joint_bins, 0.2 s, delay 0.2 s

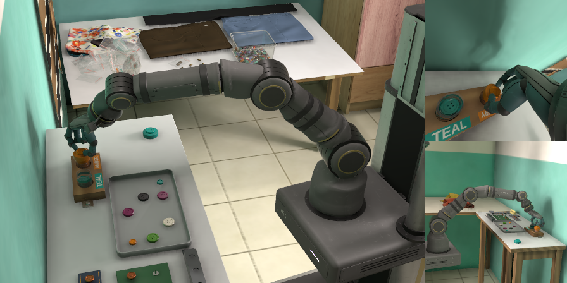R joints 12 38 -7 59 -18 51 52, 632 -205 52, 13 8 -99, 53 -85 1, 12, tips 15 22 90, 15 56 91, 5 37 54. Torso joints 331. Base. Camera 758 931 847, -30 -76 -57, -93 37 0

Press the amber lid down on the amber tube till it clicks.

129 122 127 133 129 129 130 67 127 125 128 127 131 128 128 127 131 128 128 128 128
